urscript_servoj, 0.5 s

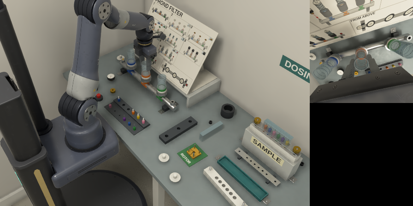R joints -18 29 92 0 60 18, 461 133 941, 0 -1 -100, 1 -100 1, 38. Torso joints 472. Base. Camera -233 -850 1892, 43 57 -70, 79 -61 -1
servoj([-0.3219, 0.5002, 1.6015, -0.0053, 1.0436, 0.3162])
rq_move(167)
set_torso([0.472])
set_base([0.000, 0.000, 0.0000])

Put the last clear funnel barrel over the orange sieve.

servoj([-0.3215, 0.5017, 1.6016, -0.0049, 1.0429, 0.3155])
rq_move(91)
set_base([0.000, 0.000, -0.0001])
